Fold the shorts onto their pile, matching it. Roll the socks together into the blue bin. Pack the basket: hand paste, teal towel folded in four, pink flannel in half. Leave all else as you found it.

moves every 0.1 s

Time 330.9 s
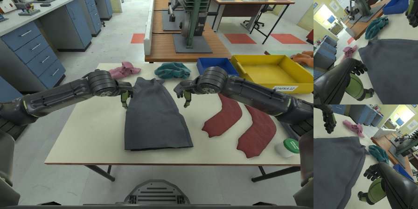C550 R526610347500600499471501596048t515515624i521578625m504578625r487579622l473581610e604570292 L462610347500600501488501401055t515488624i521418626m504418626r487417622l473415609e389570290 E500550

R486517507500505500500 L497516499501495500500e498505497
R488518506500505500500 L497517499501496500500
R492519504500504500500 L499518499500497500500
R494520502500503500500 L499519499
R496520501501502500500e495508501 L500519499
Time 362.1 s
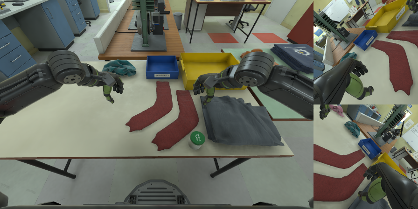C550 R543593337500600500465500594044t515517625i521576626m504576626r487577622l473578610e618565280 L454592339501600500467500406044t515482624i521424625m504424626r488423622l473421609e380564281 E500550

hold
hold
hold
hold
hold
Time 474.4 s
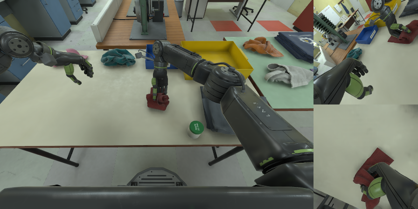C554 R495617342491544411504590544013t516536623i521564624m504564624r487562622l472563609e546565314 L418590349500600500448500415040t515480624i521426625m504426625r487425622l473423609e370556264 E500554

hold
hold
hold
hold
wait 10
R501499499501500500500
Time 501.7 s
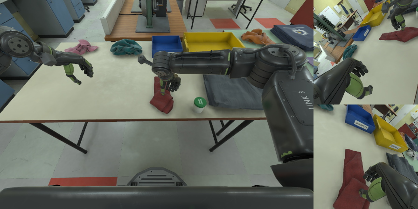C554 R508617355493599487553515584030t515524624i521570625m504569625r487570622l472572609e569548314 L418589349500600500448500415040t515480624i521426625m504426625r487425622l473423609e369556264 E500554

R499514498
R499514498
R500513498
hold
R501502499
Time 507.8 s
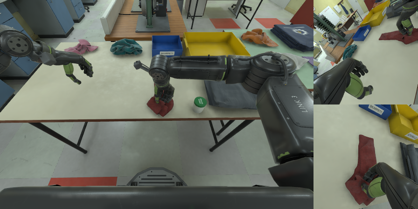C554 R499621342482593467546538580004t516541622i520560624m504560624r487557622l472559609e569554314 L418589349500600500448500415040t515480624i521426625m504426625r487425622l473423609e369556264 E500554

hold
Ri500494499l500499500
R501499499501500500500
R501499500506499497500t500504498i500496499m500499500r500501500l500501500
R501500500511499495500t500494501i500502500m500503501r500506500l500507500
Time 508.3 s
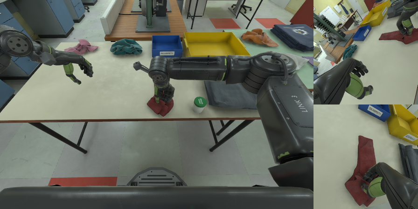C554 R499621342485595472546532583004t516541622i520560625m504560624r487557622l472559609e569554314 L418589349500600500448500415040t515480624i521426625m504426625r487425622l473423609e369556264 E500554

R500500500512499494500t499487502i500506501m500506501r500509500l501508500
R502501500510500494500t499486502i501508501m500507501r500509500l500509500
R502501500509501495500t499485502i501508501m500506501r500507500l500507500
R501501500509500495500t500488501m500504500r500505500l500505500
R502500501508500495500t500489500i500504500m500504500r500505500l500505500
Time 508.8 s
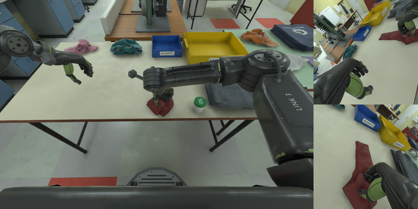C554 R500622344494599490548511587031t515522625i521569626m504568625r487569622l472571609e565553315 L418589349500600500448500415040t515480624i521426625m504426625r487425622l473423609e369556264 E500554

R502499501508500495500t500491500i500504500m500504500r500504500l500504500
R501498500508500496500t500492500i500504500m500505500r500504500l500505500
R501498500508500496500t500492500i500505500m500506500r500505500l500505500
R502497500507500496500
R502497500507500496500t500494499i500505500m500505500r500505500l500505500
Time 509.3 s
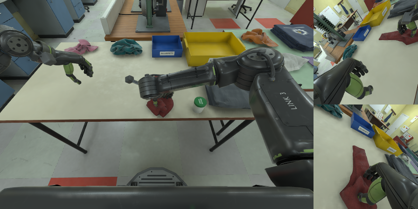C554 R501621345502600505548495587048t515512624i521575626m504576626r487576622l472578609e561552316 L418589349500600500448500415040t515480624i521426625m504426625r487425622l473423609e369556265 E500554

R502498500507500496500e490495501
R501497500507500496500t500498500
Rt500501500
R501499500
Rt500503500
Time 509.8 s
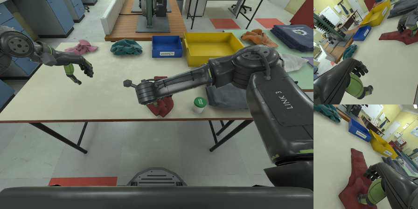C554 R501621346506599512548486587053t515510624i521578626m504578626r487578622l472581609e558550316 L418589349500600500448500415040t515480624i521426625m504426625r487425622l473423609e369556265 E500554

Rt500504501
Rt500504501
R501499499501500500500t500504501
Rt500503500
Rt500503500
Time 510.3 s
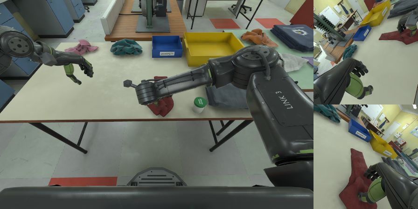C554 R501621346506599513548486587048t515515625i521578626m504578626r487578622l472581609e558550316 L418589349500600500448500415040t515480624i521426625m504426625r487425622l473423609e369556265 E500554

R501497499
R501488499
R502478499t500502500i500499500m500499500r500494500l500494500
R502473499498497501500t500506499i500496499m500498499l500493500
R505472500496493501500t500501500i500499500m500499500r500496500l500496500
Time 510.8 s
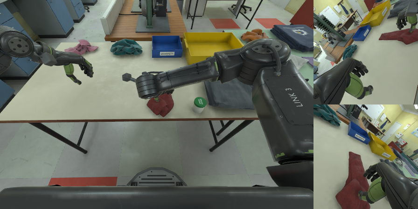C554 R501612346505599511545488588042t515519624i521576625m504577625r487573622l472575609e560546315 L418589349500600500448500415040t515480624i521426625m504426625r487425622l473423609e369556264 E500554

R511472501495488502500t500507499i500496500m500498500r500497500l500497500
R517474502494485503500t500499500i500501500m500501500r500501500l500501500e535481491
R522477503494485503500t500506499i499496500m500498500r500502500l500502500e538483488
R521482502494488502500t500498500i499500500m500498500
R513490501497493501500i500499500
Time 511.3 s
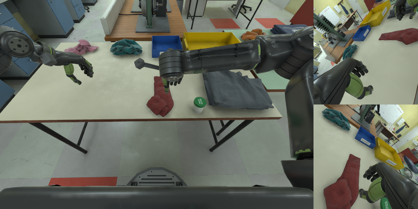C554 R510600347500600501524499597037t515522624i521574625m504575625r487575622l472577609e578538311 L418589349500600500448500415040t515480624i521426625m504426625r487425622l473423609e369556265 E500554

R504496500
R500499499500500500500
hold
R500501498500502500500t500498500i500501500m500501500r500501500l500501500
R494505493502506500500
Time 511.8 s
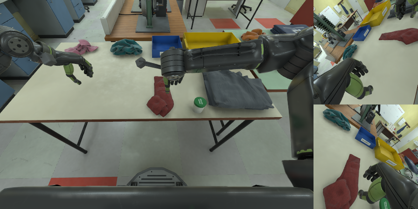C554 R510601347500600501525499597040t515519624i521574625m504575625r487575622l472577609e579537310 L418589349500600500448500415040t515480624i521426625m504426625r487425622l473423609e369556264 E500554

R487510488503511499500i500501500
R483513485504514498500i500501500
R481514485505516497500
R481514484505516497500
R481514484505516497500e456512506
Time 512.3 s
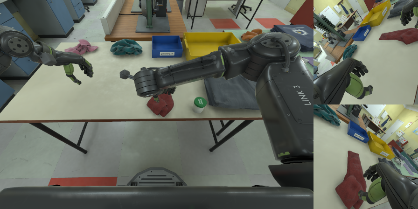C554 R500608339506599509550489586042t515518624i521575625m504576625r487576622l472578609e561543315 L418589349500600500448500415040t515480624i521426625m504426625r487425622l473423609e369556264 E500554

R482514484505517497500e454508503
R483514486505516496500
R488517490505512496500e467521499
R495520495503508498500e483530499 Le501503501
R499523498501504499500e493533498
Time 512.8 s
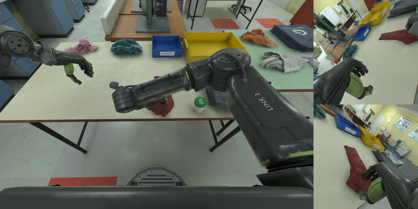C554 R494618335514598514567480571042t515518624i521575625m504576625r487576622l472578609e543553315 L419589349500600500448500415040t515480624i521426625m504426625r487425622l473423609e370556265 E500554

R501523499501502500500e499527498
R501515499e498518498
R501503499
hold
hold
hold
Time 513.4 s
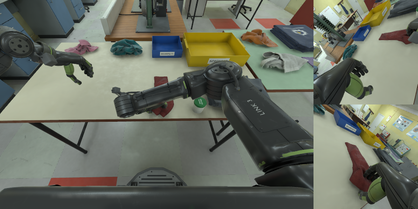C554 R494623334514598515568479571042t515518624i521576625m504576625r487576622l472578609e543561315 L418590349500600500448500415040t515480624i521426625m504426625r487425622l473423609e370556265 E500554

Rm499499500
R501500499
R501501499
R501502499e499507499
R501502500
R501502499
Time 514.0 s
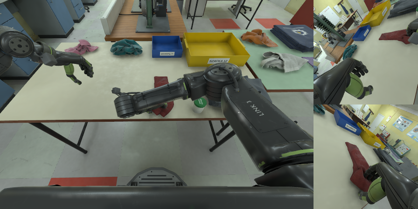C554 R494624335515598515567479571042t515518624i521576625m504575625r487576622l472578609e543562315 L418589349500600500448500415040t515480624i521426625m504426625r487425622l473423609e370556265 E500554

R501499499i499499500
hold
Rm501500500
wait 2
Ri501500500
R501500499500499500500r500497500l500497500
Rt500504500i500497500m500499500r500494500l500494500
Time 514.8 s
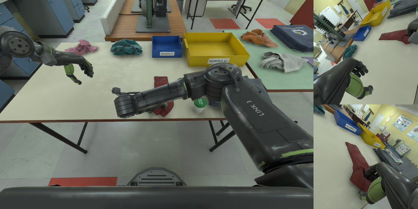C554 R494624334515598515567479571042t515518624i521575625m504575625r487575622l472577609e543562315 L419589349500600500448500415040t515480624i521426625m504426625r487425622l473423609e370556265 E500554

R501501500501498500500i500496500m500496500r500496500l500497500
R501501501501498499500t500504500i500498500m500499500r500496500l500497500
R501500501501498499500t500503500i500496500m500496500
R501500500502499499500i500498500m500499500r500497500l500497500
R502501500502499498500t500508499i500494499m500498500l500497500
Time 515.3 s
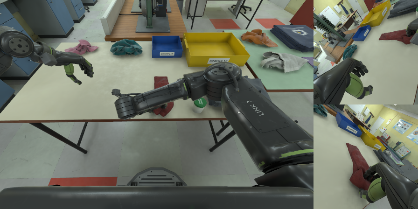C554 R494624335516597518565476572033t515523624i521572625m504572625r487569622l472572609e543562315 L418589349500600500448500415040t515480624i521426625m504426625r487425622l473423609e369556265 E500554

R501501500502499498500t501515496i500491498m500496499r500497500l501497500
R501500500502499498500t501515496i500491498l501497500
R501500500503498498500t501511497i500492498m500496499r500497500l500497500e495495500
R502500500503498498500t500506499i500494499m500497500r500497500l500497500
R501500500503499498500m500497500e494493500
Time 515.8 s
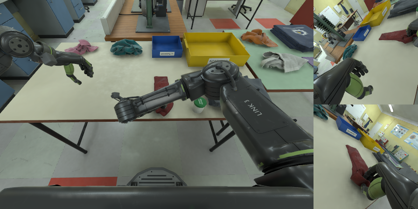C554 R495624336520595523562470573011t516539620i521564624m504567623r487566622l472567609e541560315 L418589349500600500448500415040t515480624i521426625m504426625r487425622l473423609e370556265 E500554

R501500500503499498500t500503499i500495499m500497500r500497500l500497500
R501500500502499498500t500504499i500495499m500497500r500497500l500497500
Ri500495499
Rm500498500r500498500l500498500
Rt500504499i499495499m500497500r500498500l500498500
Ri499495499
Rr500498500
Rt501505499i500494499l500499500
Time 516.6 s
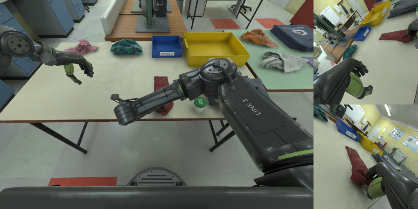C554 R495624336522594526560466572005t516541621i521561624m504563624r487560622l472562609e539559314 L418589349500600500448500415040t515480624i521426625m504426625r487425622l473423609e370556265 E500554

Rm500497500r501498499l500499500
Ri500493499l500498500
Rt501506498i500493498m500496499r500497500
Ri500492498l500498500
Rt501507498m500496499
hold
Rr500498499l500499500
Rt501508497i499492497m500496499l500499500
hold
Rl500499500
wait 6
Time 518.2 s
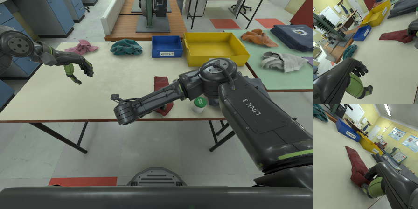C554 R495624336522594526560466572003t516541622i520560625m504560625r487556621l472558609e539559314 L418589349500600500448500415040t515480624i521426625m504426625r487425622l473423609e370556265 E500554

R501495499496499504500
R503489501492497507500e522498503
R505485504489496509500e527493503
R505485505489496510500e529486503
R505485506489495510500i500492498
